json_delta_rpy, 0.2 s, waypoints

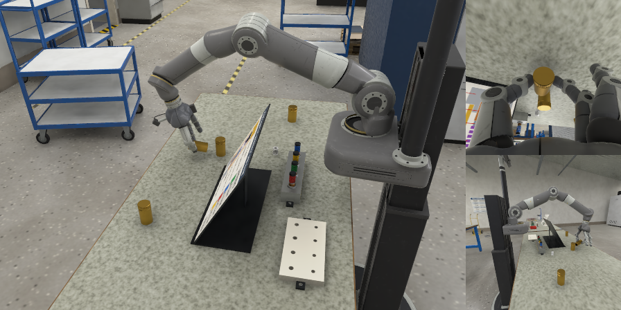R 672 -56 66, -28 -13 -95, 40 -92 1, 33, tips 0 -30 175, 30 95 176, 0 27 178, -30 95 176. Base. Camera 112 1167 854, 26 -80 -54, -95 -30 -2

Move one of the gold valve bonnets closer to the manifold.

{"arm": {"position": {"x": -1.6, "y": -22.1, "z": 14.5}, "rotation": {"roll": 3.6, "pitch": -8.7, "yaw": -0.3}, "grip": 0.12, "thumb": {"thumb_x": 0.0, "thumb_y": 13.0, "thumb_z": -4.2}, "index": {"index_x": 0.0, "index_y": -0.4, "index_z": 0.2}, "middle": {"middle_x": 0.0, "middle_y": -20.9, "middle_z": -7.3}, "ring": {"ring_x": 0.0, "ring_y": -0.3, "ring_z": 0.2}}, "base": {"forward": 0.1, "left": 0.0, "turn_left": 0.0}}
